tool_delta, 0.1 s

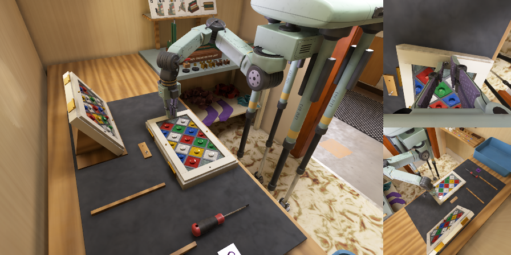R -81 554 820, 1 100 0, 80 -1 60, 15. Base. Camera 622, 2 61 79, 100 -3 0

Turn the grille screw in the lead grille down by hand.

R500503500500500441500 B500500500
